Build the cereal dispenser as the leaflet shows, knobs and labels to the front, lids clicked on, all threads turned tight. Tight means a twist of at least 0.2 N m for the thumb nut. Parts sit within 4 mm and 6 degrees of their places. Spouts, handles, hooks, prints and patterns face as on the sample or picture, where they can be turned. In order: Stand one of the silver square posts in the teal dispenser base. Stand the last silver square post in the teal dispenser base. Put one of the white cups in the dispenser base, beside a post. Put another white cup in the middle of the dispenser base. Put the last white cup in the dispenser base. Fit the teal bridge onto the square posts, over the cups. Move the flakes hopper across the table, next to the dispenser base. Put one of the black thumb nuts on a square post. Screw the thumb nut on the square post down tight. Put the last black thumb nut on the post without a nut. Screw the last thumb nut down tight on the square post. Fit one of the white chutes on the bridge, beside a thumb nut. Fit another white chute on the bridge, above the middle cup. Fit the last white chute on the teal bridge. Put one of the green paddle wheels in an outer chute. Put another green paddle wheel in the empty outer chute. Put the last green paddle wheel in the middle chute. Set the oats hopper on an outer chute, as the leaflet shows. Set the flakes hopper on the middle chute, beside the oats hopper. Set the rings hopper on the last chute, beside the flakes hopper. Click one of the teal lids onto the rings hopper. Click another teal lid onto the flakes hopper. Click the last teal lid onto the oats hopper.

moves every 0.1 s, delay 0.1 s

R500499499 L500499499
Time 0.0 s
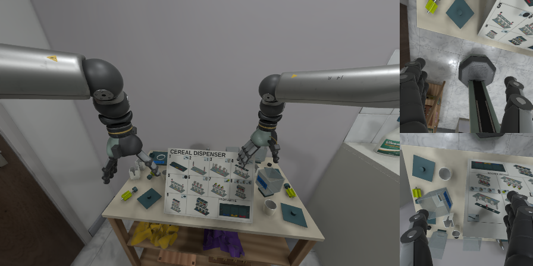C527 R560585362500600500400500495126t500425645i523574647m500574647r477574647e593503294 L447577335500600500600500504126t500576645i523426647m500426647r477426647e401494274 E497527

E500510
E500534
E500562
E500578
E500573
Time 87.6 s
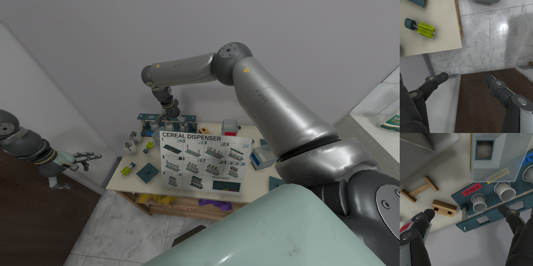C548 R471627388511598519415499552105t500437645i523602629m500560646r477603629e522533340 L373633314500600500468500405060t500540645i523397629m500462647r477398629e364537244 E475548

R553500516499495501500t500506500m500489500e546497510
R554501516499495501500t500506500m500488500e545496506
R554501517499496501500t500507500m500488500
R555500517499496501500t500508499m500488500
R554501517499495501500t500509500m500488501
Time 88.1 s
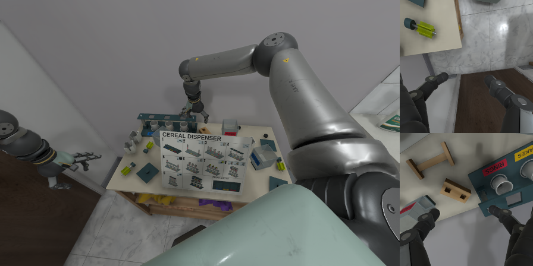C548 R500628398507598518410498544080t500446645i523602629m500544646r477603629e549529345 L373633314500600500468500405060t500540645i523397629m500462647r477398629e364537244 E475548

R554501517500495501500t500509500m500488500
R554502517500495501500t500509500m500495500e539510497
R553503516499495501500t500509500m500495500e535511496
R553506516499495501500t500509500e530513496
R552507516500495501500t500509500e528514495
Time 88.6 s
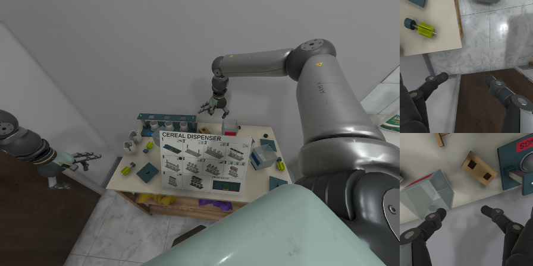C548 R529629407503598517406497535056t500458645i523602629m500532647r477603629e572532343 L373633314500600500468500405060t500540645i523397629m500462647r477398629e364537244 E475548

R552511516500496501500t500503500e524515495
R550514516500496501500t500505499i500498502m500491498r500498502e519517496
R549518515500495501500t500501500i500501500m500500499r500499500e515519497
R547523514500495501500t500504500m500501500r500500499
R542530513500496501500t500504500i500499500m500498500r500500499e504525501
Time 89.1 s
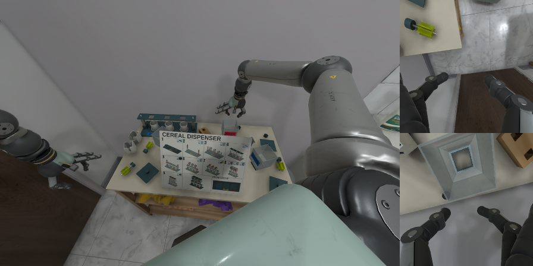C548 R556638416499599517404495526045t500464645i523603629m500527646r477601630e586540339 L373633314500600500468500405060t500540645i523397629m500462647r477398629e363537244 E475548

R536536512500497500500t500510498i500497503m500486497r500498502
R528541508501498500500t500502500i500501499m500502500r500501500
R518541505501498500500t500501500i500504496m500506501r500500501
R509533501i500504497r500501499
R503521500i500504497
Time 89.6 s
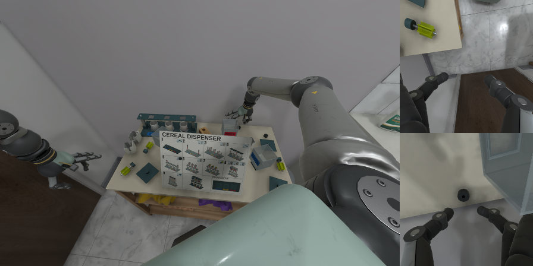C548 R572659421497599516403494522040t500469644i523600631m500527646r477602629e585554340 L373633314500600500468500405060t500540645i523397629m500462647r477398629e363537244 E475548

R500509499
Ri500501499r500504496
Rr500504496
Rr500504496
Rr500504496
Rr500504496
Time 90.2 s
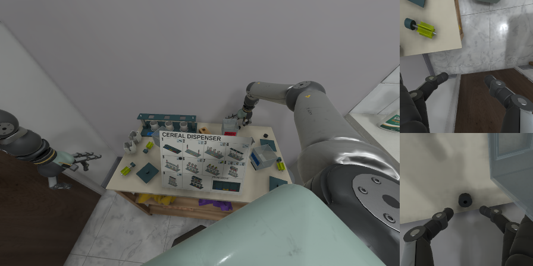C548 R572663421497599517403494522043t500469645i523602630m500530646r477599633e583558341 L373633314500600500468500405060t500540645i523397629m500462647r477398629e363537244 E475548

R500501498r500504496
R499504498500501500500
R499509499500502500500t500503500m500497500
R499514499500503500500t500504500m500495500
R500515499500503500500r500504496
R499512499t500504500m500495500
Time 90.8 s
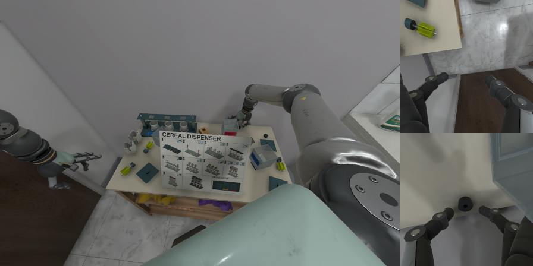C548 R572667421498599516403494524039t500471645i523601630m500528646r477598633e581561342 L373633314500600500468500405060t500540645i523397629m500462647r477398629e363537244 E475548

R499506498501501500500t500504500m500495500
Rt500504500
Rt500504500m500496500
Rt500504500m500496500
Rt500504500m500496500
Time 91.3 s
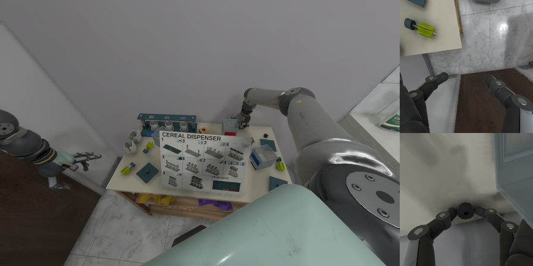C548 R572671421498599517404494526027t500476644i523601630m500521646r477598633e580564342 L373633314500600500468500405060t500540645i523397629m500462647r477398629e363537244 E475548

R500499499t500500501i500501499m500499500
Rt500505499i500499500m500491497r500503497
Rt500510496i500497503m500483493r500499500
R500495499t500514495i500494505m500478491r500497503
R500488499t500514495i500494505m500480492r500496503
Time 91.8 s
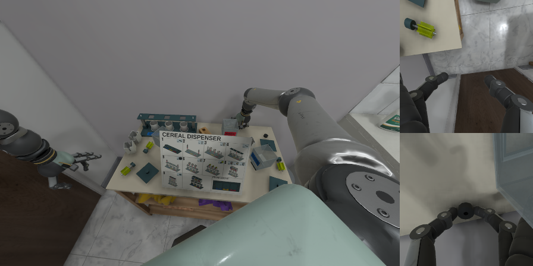C548 R572671421498599517404494526023t500478645i523599633m500518646r477597634e580564342 L373633314500600500468500405060t500540645i523397629m500462647r477398629e363537244 E475548

R499475498500499500500t500514495i500493505m500479492r500496503
R496461497500497500500r500496503
R487453497500496500500i500496503r500496503
R475454496499495500500e497472503
R463461496499495500500
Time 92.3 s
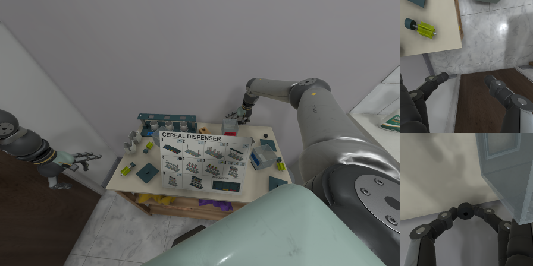C548 R569656421497598517403493523021t500478644i523588641m500517646r477591639e585554340 L373633314500600500468500405060t500540645i523397629m500462647r477398629e363537244 E475548

R454469496500495500500
R450477495500495500500
R447482495500495500500
R447486494499495500500
R445489494500495500500
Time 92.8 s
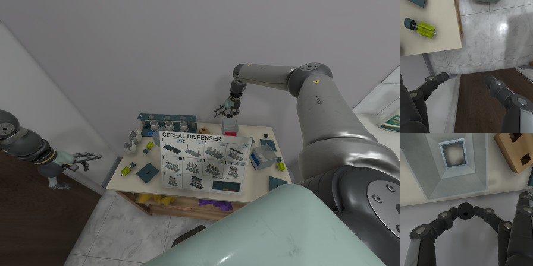C548 R545641420496599517401494513021t500478644i523589640m500517646r477589640e578545343 L373633314500600500468500405060t500540645i523397629m500462647r477398629e364537244 E475548

R445490495500496500500e461497508
R446492495500496500500e460496506
R445492495500496500500
R446492494500496500500
R446491494500496501500
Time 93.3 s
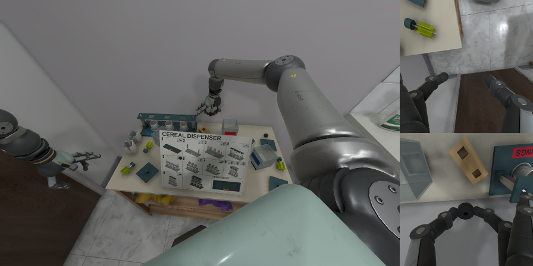C548 R516635418495599516400494505021t500478644i523589640m500517646r477589640e560542347 L373632314500600500468500405060t500540645i523397629m500462647r477398629e364536244 E475548

R450493494500496501500
R458494495500496500500
R471496497501497500500
R485497498
hold
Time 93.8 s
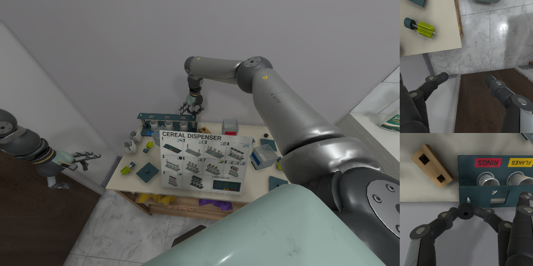C548 R491632416494599515400494498021t500478644i523589640m500517646r477589640e540543346 L373632314500600500468500405060t500540645i523397629m500462647r477398629e364536244 E475548

hold
hold
hold
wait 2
R502500499
R503500499
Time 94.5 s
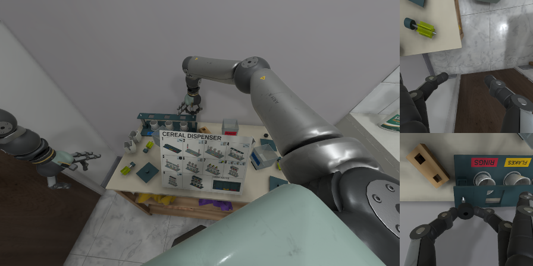C548 R490632416493598516400493498021t500478644i523589640m500517646r477589640e539543346 L373632314500600500468500405060t500540645i523397629m500462647r477398629e364536244 E475548

hold
hold
hold
R501502497500497500500
R502505497499495500500
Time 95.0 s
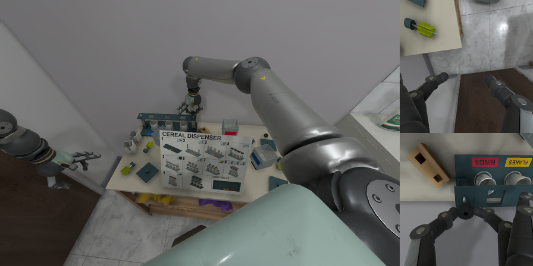C548 R490632416493598516400493497021t500478644i523589640m500517646r477589640e539543346 L373632314500600500468500405060t500540645i523397629m500462647r477398629e364536244 E475548

R502508497499494499500
R502509497500494499500
R501509498500496500500
R502507499
R501504498
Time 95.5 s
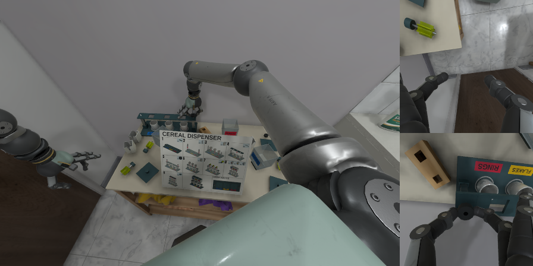C548 R490636416492599514401494488021t500478644i523589640m500517646r477589640e539545346 L373632314500600500468500405060t500540645i523397629m500462647r477398629e364536244 E475548

hold
hold
hold
R501502499500508500500
R501502499500516500500
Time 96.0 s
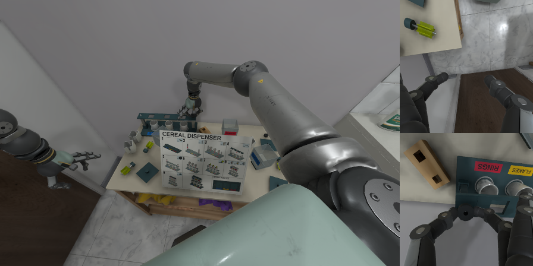C548 R490637416493599515400494492021t500479644i523589640m500518646r477589640e539546347 L373632314500600500468500405060t500540645i523397629m500462647r477398629e364537244 E475548

R501502498500519500500
R501503498500520500500
R501503498500520500500e486505497
R501502498500519500500
R501499499500519500500
